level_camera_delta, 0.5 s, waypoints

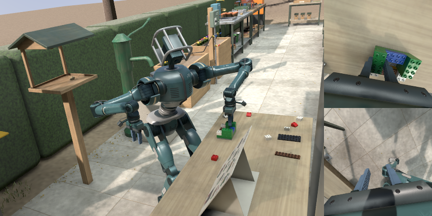R -222 780 1464, 1 100 -1, -68 1 74, 46. L 364 849 1720, 1 100 0, -44 1 -90, 31. Base. Camera 917, -4 38 93, 99 10 0

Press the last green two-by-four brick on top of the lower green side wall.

R501500500 L500512500501500501470 B500500500
